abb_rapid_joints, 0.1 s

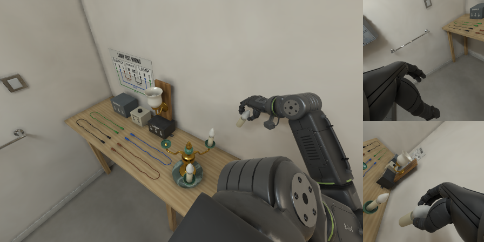R joints -48 24 88 127 72 -69 -19, 187 -592 1215, 23 -27 -94, 90 -30 31, 24, tips 13 21 104, 20 56 105, 5 58 105, -8 36 47, -18 35 43. L joints 3 96 -31 131 45 -31 70, 401 301 1098, 0 -27 -96, -100 -1 0, 65, tips 13 -1 104, 20 -78 106, 5 -78 105, -8 -34 55, -18 -33 50. Torso joints 917. Base. Head -53 41. Camera 101 -67 1596, 46 -60 -66, -79 -61 0
T_ROB_R: MoveAbsJ [-47.7,23.9,88.2,127.1,72.3,-69.4,-18.6], vmax, fine, tool0;
T_ROB_R: g_MoveTo 23.7;
T_ROB_R: Set_thumb [12.6,21.0,104.5];
T_ROB_R: Set_index [19.9,56.3,105.2];
T_ROB_R: Set_middle [4.8,58.2,105.1];
T_ROB_R: Set_ring [-8.4,36.0,47.0];
T_ROB_R: Set_little [-18.2,35.0,42.6];
T_ROB_L: MoveAbsJ [2.9,95.9,-31.4,131.4,44.9,-31.1,70.3], vmax, fine, tool0;
T_ROB_L: g_MoveTo 65.0;
T_ROB_L: Set_thumb [12.8,-0.5,104.5];
T_ROB_L: Set_index [20.0,-78.1,105.5];
T_ROB_L: Set_middle [4.9,-78.2,105.2];
T_ROB_L: Set_ring [-8.5,-34.2,55.2];
T_ROB_L: Set_little [-17.6,-33.1,49.7];
Set_torso [917.3];
Set_base [0.0,0.0,0.0];
Set_head [-52.6,41.3];

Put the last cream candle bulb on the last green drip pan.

T_ROB_R: MoveAbsJ [-47.4,25.1,87.8,126.5,73.3,-69.3,-19.1], vmax, fine, tool0;
T_ROB_R: g_MoveTo 9.1;
T_ROB_R: Set_thumb [13.6,35.9,100.6];
T_ROB_R: Set_index [19.2,50.1,104.2];
T_ROB_R: Set_middle [5.4,50.9,103.0];
T_ROB_R: Set_ring [-8.6,35.8,46.3];
T_ROB_R: Set_little [-17.9,35.0,42.5];
T_ROB_L: MoveAbsJ [2.9,95.9,-31.4,131.4,44.9,-31.1,70.4], vmax, fine, tool0;
T_ROB_L: Set_thumb [12.8,-0.8,104.5];
T_ROB_L: Set_index [20.0,-77.4,105.4];
T_ROB_L: Set_middle [4.9,-78.4,105.3];
T_ROB_L: Set_ring [-8.5,-34.3,54.9];
T_ROB_L: Set_little [-17.3,-33.1,49.7];
Set_base [-0.1,0.0,0.0];
